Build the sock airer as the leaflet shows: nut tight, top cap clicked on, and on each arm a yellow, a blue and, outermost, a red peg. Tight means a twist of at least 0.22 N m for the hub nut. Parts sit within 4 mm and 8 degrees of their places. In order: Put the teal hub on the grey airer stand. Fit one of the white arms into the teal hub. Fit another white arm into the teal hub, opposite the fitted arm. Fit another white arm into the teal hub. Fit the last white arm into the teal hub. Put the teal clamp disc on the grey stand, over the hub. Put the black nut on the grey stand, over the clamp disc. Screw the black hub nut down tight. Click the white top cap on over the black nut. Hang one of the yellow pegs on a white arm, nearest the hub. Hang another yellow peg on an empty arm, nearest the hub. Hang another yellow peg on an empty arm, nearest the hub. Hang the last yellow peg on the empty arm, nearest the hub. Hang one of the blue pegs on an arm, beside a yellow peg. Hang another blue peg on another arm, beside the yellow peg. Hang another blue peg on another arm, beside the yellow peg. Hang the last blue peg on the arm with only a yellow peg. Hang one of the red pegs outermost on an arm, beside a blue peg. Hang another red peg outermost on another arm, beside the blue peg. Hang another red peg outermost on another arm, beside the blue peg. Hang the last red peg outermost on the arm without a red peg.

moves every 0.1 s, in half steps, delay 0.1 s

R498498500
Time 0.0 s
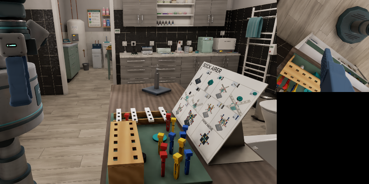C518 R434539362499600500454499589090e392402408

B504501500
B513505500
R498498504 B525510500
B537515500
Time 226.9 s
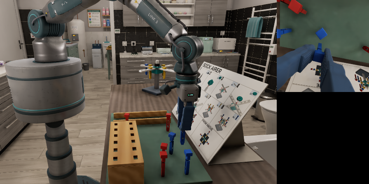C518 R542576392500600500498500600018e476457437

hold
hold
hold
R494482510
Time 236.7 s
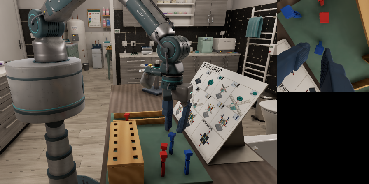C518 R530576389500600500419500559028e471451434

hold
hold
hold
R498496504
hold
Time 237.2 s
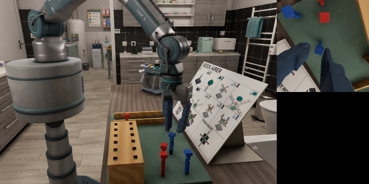C518 R530576390500600500419500559028e471451434

hold
hold
R496514500
R494530500502498500500
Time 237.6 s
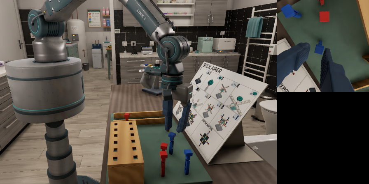C518 R530577390500600500419500559028e471451434

R494540502
R498532500
R498522502
R498510500
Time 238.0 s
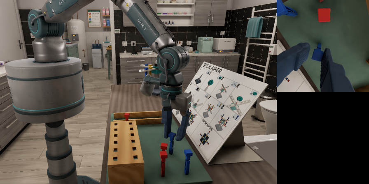C518 R530584390499600501419499558028e473457433

hold
hold
R496498502500500500472
hold
hold
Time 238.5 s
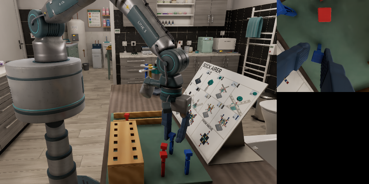C518 R530585390499600501419499558028e473457433

R498496500
hold
hold
hold
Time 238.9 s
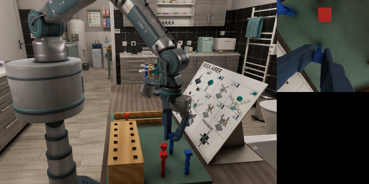C518 R530585390499600501419499558018e473457433

hold
R498494502
R498480502
R496464502
R496454500
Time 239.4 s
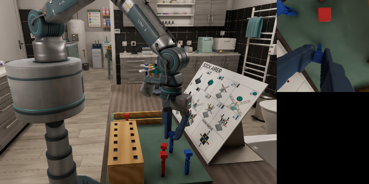C518 R530582390499600501419499558018e472455433

R498456500
R498472500
hold
hold
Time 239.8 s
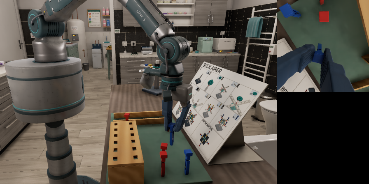C518 R530576390499600501419499558018e471451434

hold
R499480512500498498500
R501462528500494498500
R505450560498486500500
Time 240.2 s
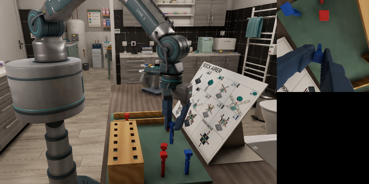C518 R531573392500600501418500557018e470448436

R510450590500478502500
R513454612500472502500
R515460619500470500500
R514462622500470500500
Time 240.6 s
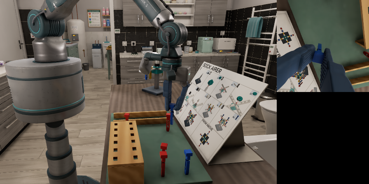C518 R533564413500600499409500541018e471436449

R516462621502472502500
R514462622502472502500
R516464621502470502500
R516462621502470500500
